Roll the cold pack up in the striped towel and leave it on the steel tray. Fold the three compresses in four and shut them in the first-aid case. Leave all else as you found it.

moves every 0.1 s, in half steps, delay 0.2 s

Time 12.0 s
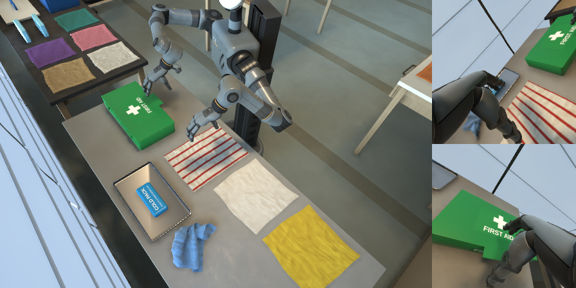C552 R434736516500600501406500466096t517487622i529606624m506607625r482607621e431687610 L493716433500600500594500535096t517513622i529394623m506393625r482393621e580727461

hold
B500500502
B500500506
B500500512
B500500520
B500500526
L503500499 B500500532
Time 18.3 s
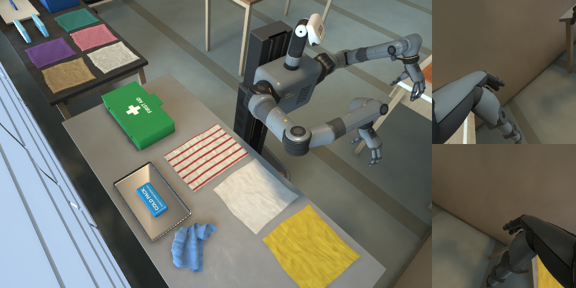C552 R670737423499600500556501417096t517487622i529606623m506607625r482607621e579687398 L736716500499600500444499583096t517513622i529394623m506393625r482393621e689727578

hold
hold
hold
hold
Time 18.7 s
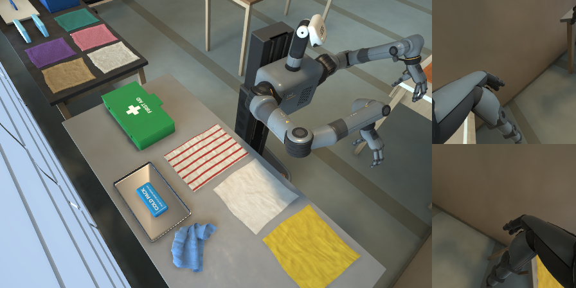C552 R670736424499600500556500417096t517487622i529606623m506607625r482607621e579687398 L736715501500600500444500583096t517513622i529394623m506393625r482393621e689728578

hold
hold
hold
hold
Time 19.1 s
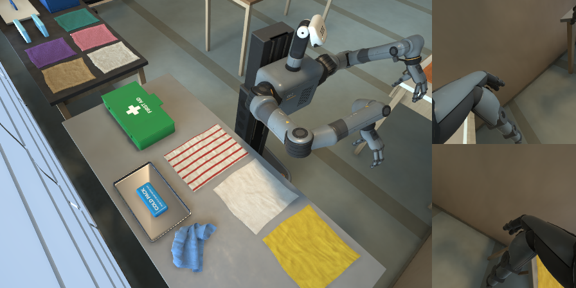C552 R670736423499600500556500417096t517487622i529606623m506607625r482607621e579687398 L736716500499600500444500583096t517513622i529394623m506393625r482393621e689728578

hold
B500500496
B500500490
B500500482
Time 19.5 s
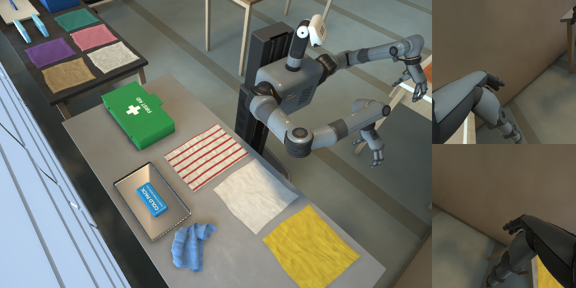C552 R670736423499600500555500417096t517487622i529606623m506607625r482607621e579687398 L736716500499600500444500583096t517513622i529394623m506393625r482393621e689728578

B500500474
L499500497 B500500467
R498500499 B500500461
B500500456
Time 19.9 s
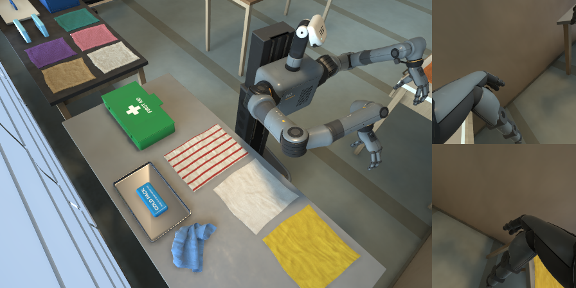C552 R663736417499600500549500413096t517487622i529606623m506607625r482607621e571687399 L735716489499600500450500587096t517513622i529394623m506393625r482393621e693728570

R498500499 L498498499 B500500450
B500500444
B500500439
R498500499 L498500499 B500500434
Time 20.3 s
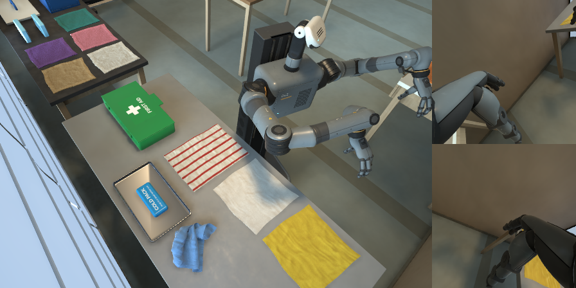C552 R651736408499600500538500408096t517487622i529606623m506607625r482607621e554687402 L731716471499600500462500592096t517513622i529394623m506393625r482393621e701727554

L498500499 B500500430
L498500499 B500500425
R497498501 B500500422
B500500419
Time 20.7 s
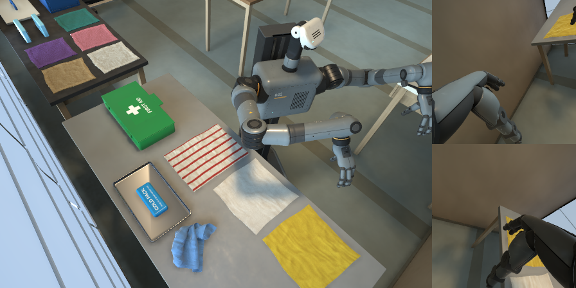C552 R628736397499600500519500402096t517487622i529606623m506607625r482607621e531687411 L719716442499600500481500598096t517513622i529394623m506393625r482393621e707727528

B500500417
B500500416
R500500500 B500500415
B500500415
